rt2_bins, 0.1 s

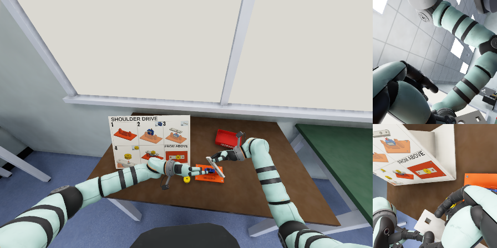R 369 -129 186, -40 91 5, 50 27 -82, 14, tips 13 21 91, 14 56 92, 6 37 53. L 320 -89 188, 5 -94 -35, 43 33 -84, 27, tips 13 -12 104, 13 -66 105, 5 -37 62. Base. Camera 84 -6 676, 73 -5 -68, -7 -100 0

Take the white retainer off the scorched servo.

0 126 128 130 133 131 128 255 128 128 128 128 128 128 128 128 128 130 121 127 128 127 128 170 128 128 128 128 128 128 128 128 128 128 128 128
